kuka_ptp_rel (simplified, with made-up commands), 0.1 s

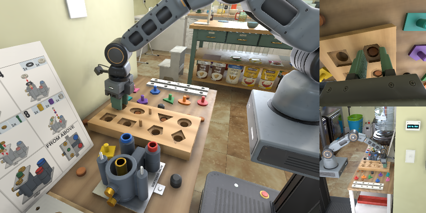R joints -14 52 75 -3 46 16, 625 130 53, 12 -1 -99, -1 -100 1, 29. Torso joints 511. Base. Camera 302 573 380, 30 -79 -54, -93 -36 2

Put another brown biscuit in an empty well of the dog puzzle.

PTP_REL {A1 -0.43, A2 -0.49, A3 -0.62, A4 -0.08, A5 0.16, A6 0.48}
